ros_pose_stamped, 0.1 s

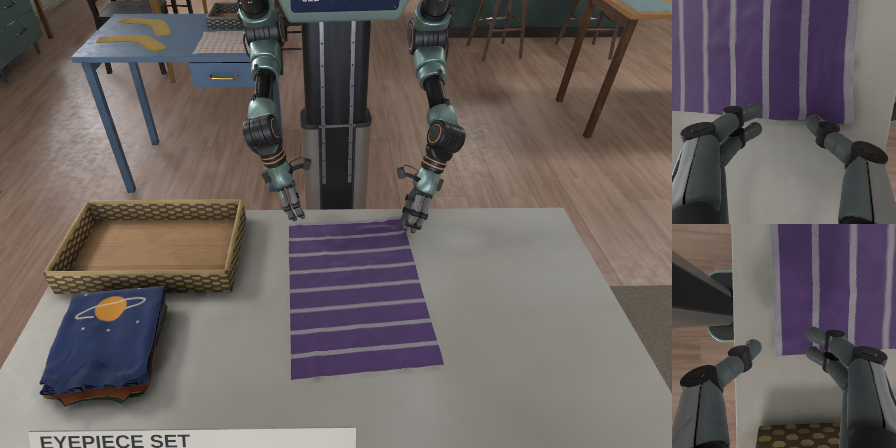R 189 -129 64, 9 30 -95, 100 0 9, 48, tips 0 -33 145, 12 32 147, -12 32 147. L 255 158 54, 27 -36 -89, -96 1 -30, 47, tips 0 33 145, 12 -31 147, -12 -32 147. Base. Camera 1181 -115 872, -75 7 -66, 9 100 0
right_pose: {position: {x: 0.1888, y: -0.1293, z: 0.0641}, orientation: {x: -0.693, y: -0.703, z: -0.140, w: 0.076}}
right_gripper: {position: 0.0476}
right_thumb: {thumb_x: 0.0000, thumb_y: -0.0330, thumb_z: 0.1455}
right_index: {index_x: 0.0115, index_y: 0.0317, index_z: 0.1469}
right_middle: {middle_x: -0.0115, middle_y: 0.0317, middle_z: 0.1467}
left_pose: {position: {x: 0.2547, y: 0.1576, z: 0.0535}, orientation: {x: 0.665, y: -0.709, z: 0.233, w: 0.026}}
left_gripper: {position: 0.0471}
left_thumb: {thumb_x: 0.0000, thumb_y: 0.0326, thumb_z: 0.1453}
left_index: {index_x: 0.0115, index_y: -0.0314, index_z: 0.1467}
left_middle: {middle_x: -0.0115, middle_y: -0.0316, middle_z: 0.1467}
base: {forward: 0.0000, left: 0.0000, turn_left: 0.000}

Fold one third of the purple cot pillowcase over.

right_pose: {position: {x: 0.1889, y: -0.1295, z: 0.0641}, orientation: {x: -0.693, y: -0.703, z: -0.140, w: 0.076}}
right_thumb: {thumb_x: 0.0000, thumb_y: -0.0332, thumb_z: 0.1455}
right_index: {index_x: 0.0115, index_y: 0.0320, index_z: 0.1469}
right_middle: {middle_x: -0.0115, middle_y: 0.0319, middle_z: 0.1467}
left_pose: {position: {x: 0.2355, y: 0.1516, z: 0.0590}, orientation: {x: 0.681, y: -0.707, z: 0.185, w: 0.049}}
left_thumb: {thumb_x: 0.0000, thumb_y: 0.0330, thumb_z: 0.1458}
left_index: {index_x: 0.0115, index_y: -0.0316, index_z: 0.1467}
left_middle: {middle_x: -0.0115, middle_y: -0.0318, middle_z: 0.1467}
